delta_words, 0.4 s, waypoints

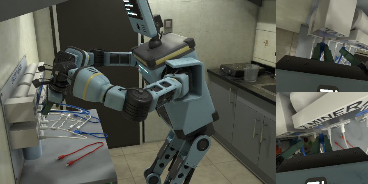R -413 433 1184, -37 84 -41, -23 34 91, 14. L -387 431 1083, -51 84 19, -24 -35 91, 14. Base. Camera 1532, 0 31 95, 100 1 0

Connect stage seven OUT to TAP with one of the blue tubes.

R left 12 down 1 near 4 close 14 L left 14 near 4 cw 1 tipright 1 close 14
